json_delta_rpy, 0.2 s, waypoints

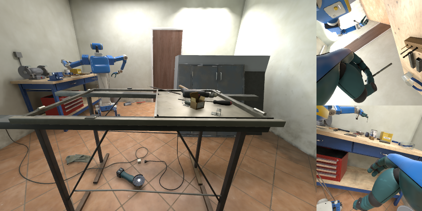R 215 -266 873, -20 55 -81, 71 65 27, 76, tips 15 1 124, 21 92 125, 4 92 125. L 565 437 1127, 83 -51 -23, 54 84 5, 0, tips 18 -38 106, 19 -52 108, 7 -45 63. Base. Camera -2705 225 1167, 81 -47 -34, -50 -87 1

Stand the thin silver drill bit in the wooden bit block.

{"right": {"position": {"x": -0.3, "y": -0.1, "z": 0.1}, "rotation": {"roll": 0.0, "pitch": 0.0, "yaw": -0.5}, "thumb": {"thumb_x": -0.2, "thumb_y": -0.2, "thumb_z": 0.0}, "index": {"index_x": -0.1, "index_y": 0.3, "index_z": -0.1}, "middle": {"middle_x": 0.0, "middle_y": -0.8, "middle_z": 0.3}}, "left": {"position": {"x": 34.4, "y": -49.1, "z": -62.5}, "rotation": {"roll": -0.2, "pitch": 1.0, "yaw": -4.7}, "thumb": {"thumb_x": 0.3, "thumb_y": -4.3, "thumb_z": -2.3}, "index": {"index_x": 0.4, "index_y": 5.0, "index_z": -3.1}, "middle": {"middle_x": -0.1, "middle_y": 0.0, "middle_z": 0.6}}, "base": {"forward": 0.5, "left": 0.0, "turn_left": 0.0}}
